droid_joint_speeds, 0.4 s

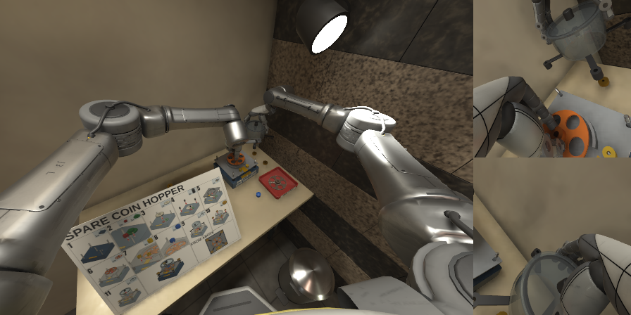R joints 71 46 -64 65 93 -52 -18, 827 -234 162, 0 0 -100, 70 72 0, 104, tips 9 -12 130, 26 114 132, 7 111 136, -11 112 131. L joints 90 18 -89 69 -122 65 -98, 688 -103 115, 0 0 -100, -100 -1 0, 6, tips 16 -35 134, 17 -66 135, 7 -48 68, -11 -47 60. Torso joints 764. Base. Head -10 44. Camera 139 -16 646, 71 -12 -70, -17 -99 0

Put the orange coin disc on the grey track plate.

[0.00, 0.00, 0.00, 0.00, 0.00, 0.00, 0.00, 0.09, 0.000, 0.000, 0.000, 0.000, 0.000, 0.000, 0.000, 0.000, 0.000, 0.000, 0.000, 0.000, -0.03, -0.02, -0.02, -0.02, -0.02, -0.02, 0.01, 1.00, 0.000, 0.000, 0.000, 0.000, 0.000, 0.000, 0.000, 0.000, 0.000, 0.000, 0.000, 0.000, 0.000, 0.000, 0.000, 0.000, 0.00, 0.00]
